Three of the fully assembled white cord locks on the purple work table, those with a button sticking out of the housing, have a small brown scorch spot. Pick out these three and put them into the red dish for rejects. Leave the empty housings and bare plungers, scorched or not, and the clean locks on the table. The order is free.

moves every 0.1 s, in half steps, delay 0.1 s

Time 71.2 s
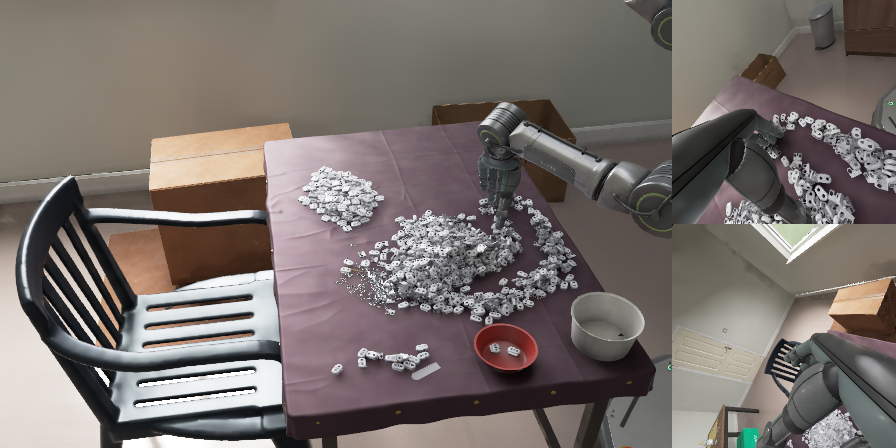C536 R570590601446512417424537554114t518487647i525624648m505625649r485625645l467623622e679633608 L582715555494598480471479407114t518513647i525376648m505376649r485375645l467377622e632660483

L473436463500504500500
L458434441500508500500
L447440423500516500500
L440448415500524500500
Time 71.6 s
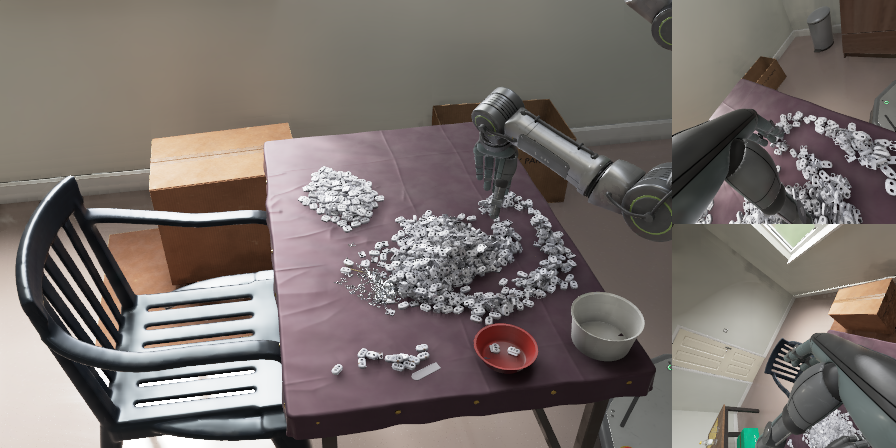C536 R570590600446512417424537554114t518487647i525624648m505625649r485625645l467623622e679633608 L576704547492598481467479408114t518513647i525376648m505376649r485375645l467377622e625660477

L438458410500530500500
L436464408498532499500
L436472408498532499500
L436476408498532499500
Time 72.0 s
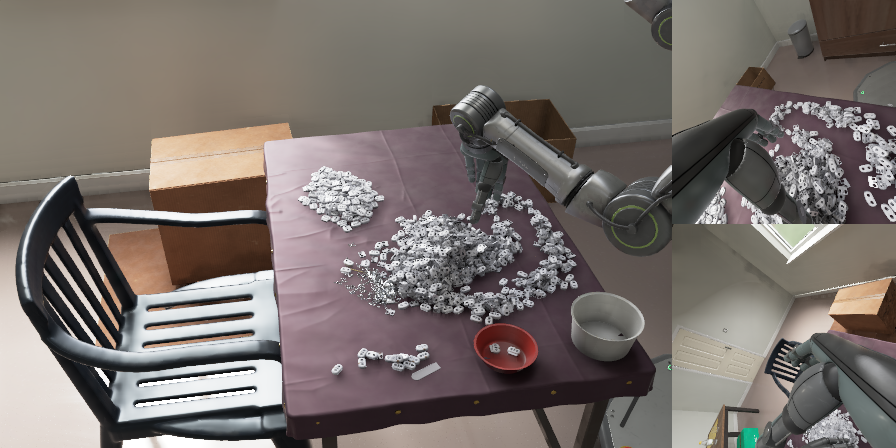C536 R570590600446512417424537554114t518487647i525624648m505625649r485625645l467623622e679633608 L565698532489598482451479415114t518513647i525376648m505376649r485375645l467377622e613657465

L437480406499532498500
L437482406499528498500
L439486413500522500500
L447490423500516500500
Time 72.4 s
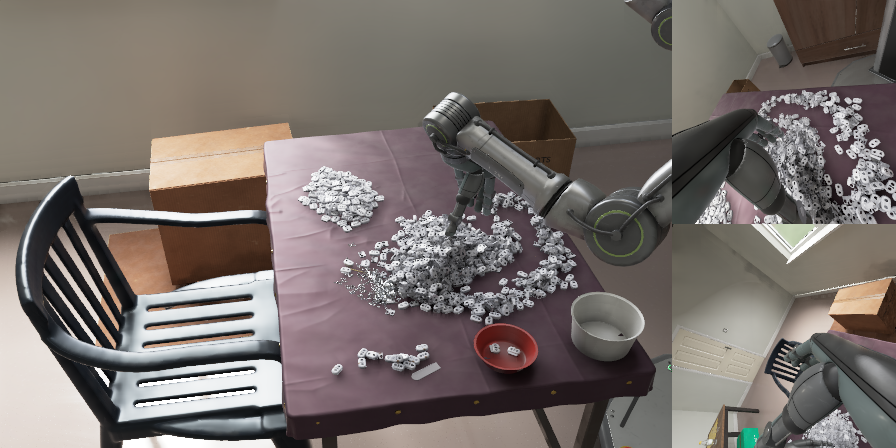C536 R570590600446512417424537554114t518487647i525624648m505625649r485625645l467623622e679633608 L554695516486598484437479425114t518513647i525376648m505376649r485375645l467377622e602652453

L462494444
L477494465
L490496483
hold
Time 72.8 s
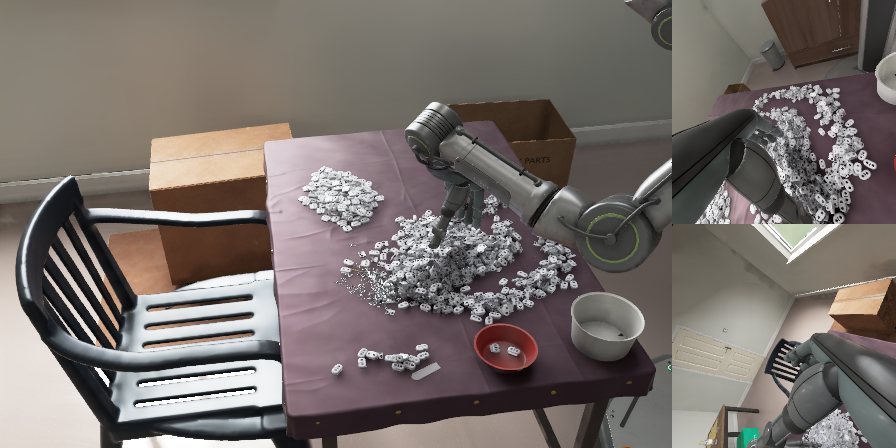C536 R570590600446512417424537554114t518487647i525624648m505625649r485625645l467623622e679633608 L548694509486598485434480428114t518513647i525376648m505376649r485375645l467377622e597649448

hold
hold
hold
hold
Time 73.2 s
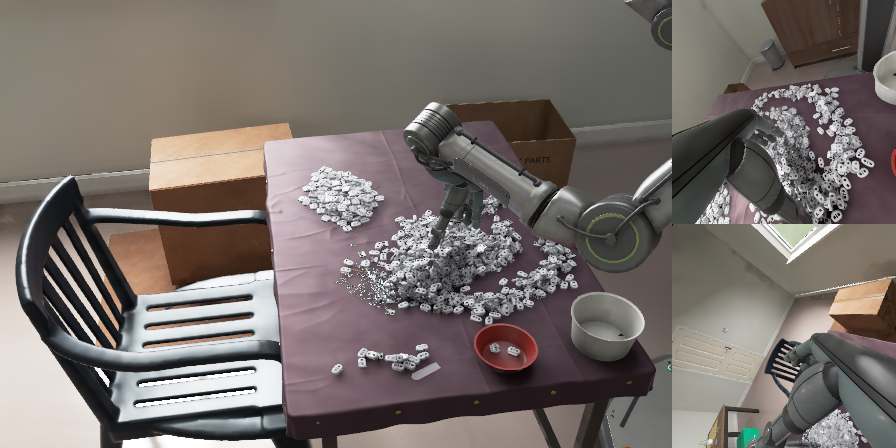C536 R570590600446512417424537554114t518487647i525624648m505625649r485625645l467623622e679633608 L548694508486598485434479428114t518513647i525376648m505376649r485375645l467377622e597649447

hold
hold
hold
hold
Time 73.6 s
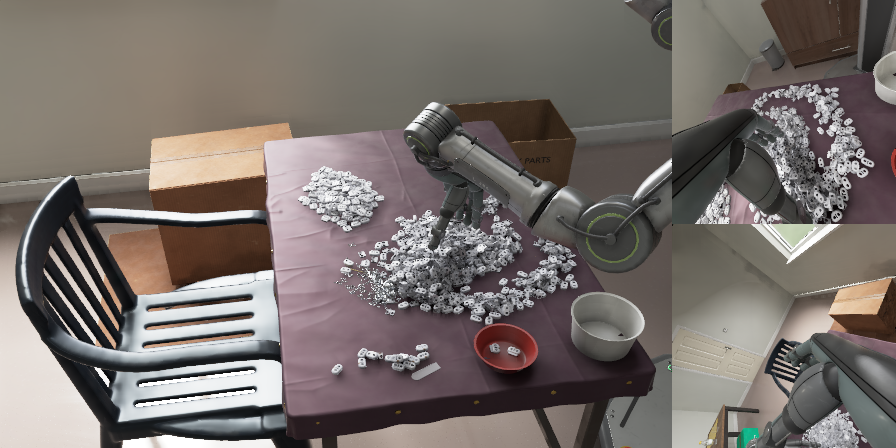C536 R570590600446512417424537554114t518487647i525624648m505625649r485625645l467623622e679633608 L548694508486598485434479428114t518513647i525376648m505376649r485375645l467377622e597649447

hold
hold
hold
hold
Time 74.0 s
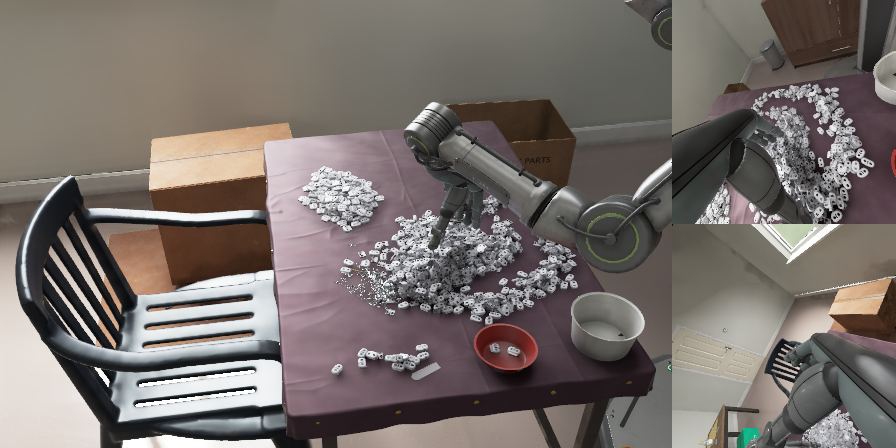C536 R570590600446512417424537554114t518487647i525624648m505625649r485625645l467623622e679633608 L548694508486598485434479428114t518513647i525376648m505376649r485375645l467377622e597649447

hold
hold
hold
hold
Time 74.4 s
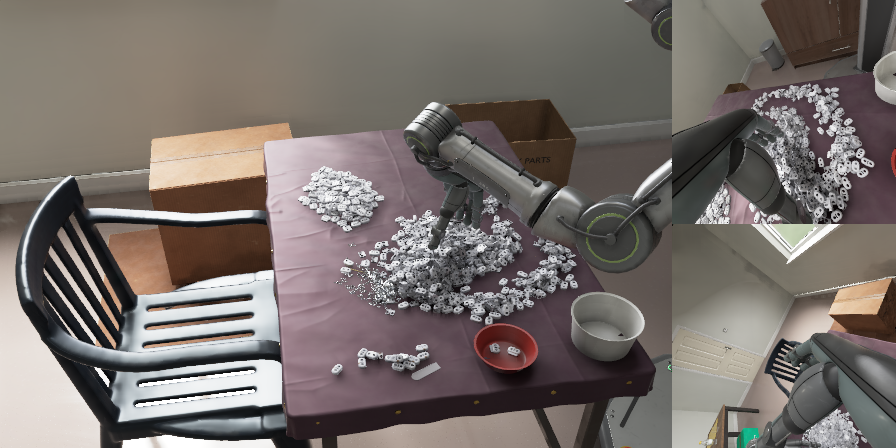C536 R570590600446512417424537554114t518487647i525624648m505625649r485625645l467623622e679633608 L548694508486598485434479428114t518513647i525376648m505376649r485375645l467377622e597649447

hold
hold
hold
hold
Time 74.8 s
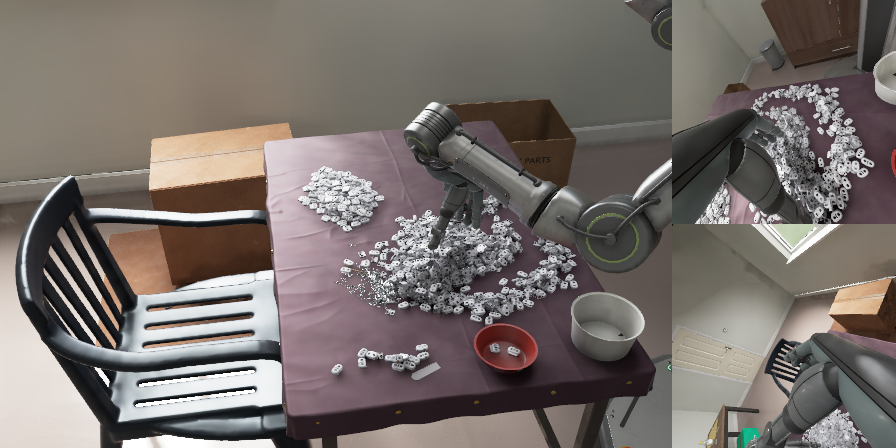C536 R570590600446512417424537554114t518487647i525624648m505625649r485625645l467623622e679633608 L548694508486598485434479428114t518513647i525376648m505376649r485375645l467377622e597649447

hold
hold
hold
hold
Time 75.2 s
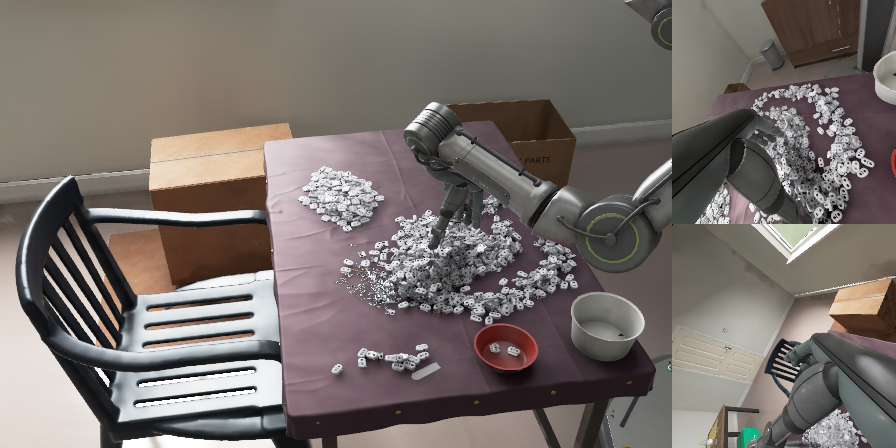C536 R570590600446512417424537554114t518487647i525624648m505625649r485625645l467623622e679633608 L548694508486598485434479428114t518513647i525376648m505376649r485375645l467377622e597649447

hold
hold
hold
hold
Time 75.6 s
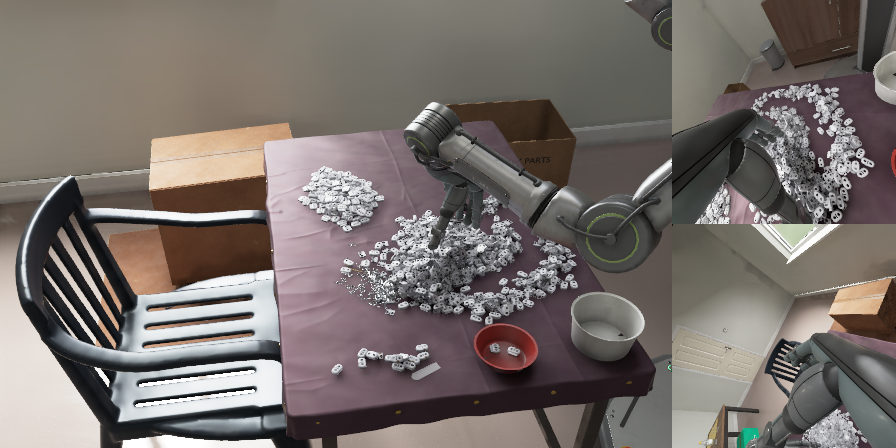C536 R570590600446512417424537554114t518487647i525624648m505625649r485625645l467623622e679633608 L548694508486598485434479428114t518513647i525376648m505376649r485375645l467377622e597649447

hold
hold
hold
hold
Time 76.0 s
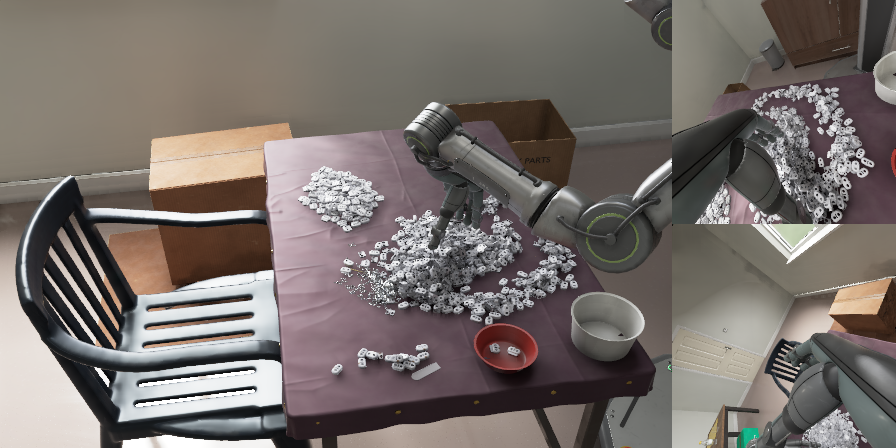C536 R570590600446512417424537554114t518487647i525624648m505625649r485625645l467623622e679633608 L548694508486598485434479428114t518513647i525376648m505376649r485375645l467377622e597649447

hold
hold
hold
hold
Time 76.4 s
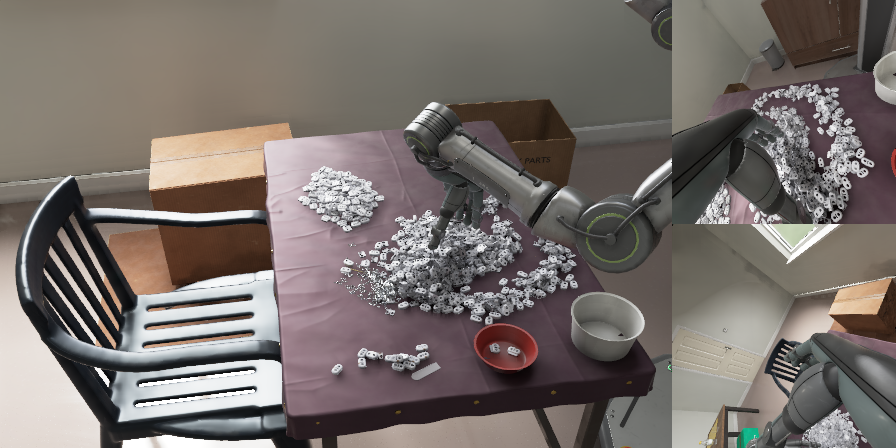C536 R570590600446512417424537554114t518487647i525624648m505625649r485625645l467623622e679633608 L548694508486598485434479428114t518513647i525376648m505376649r485375645l467377622e597649447

hold
hold
hold
hold
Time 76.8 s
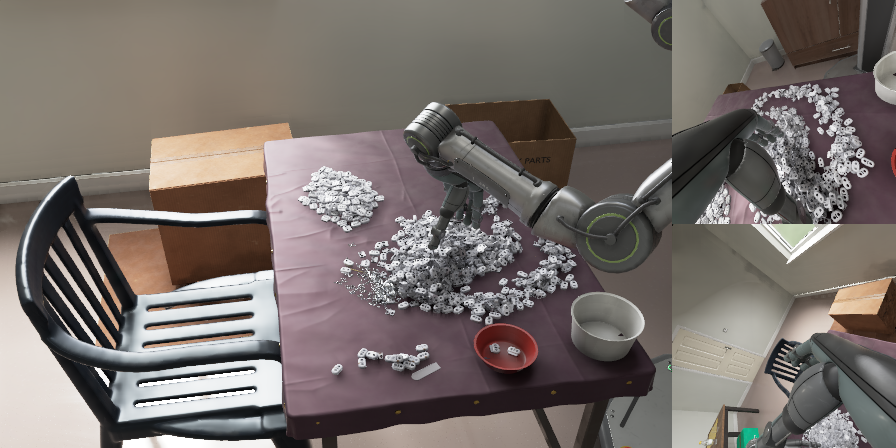C536 R570590600446512417424537554114t518487647i525624648m505625649r485625645l467623622e679633608 L548694508486598485434479428114t518513647i525376648m505376649r485375645l467377622e597649447

hold
hold
hold
hold
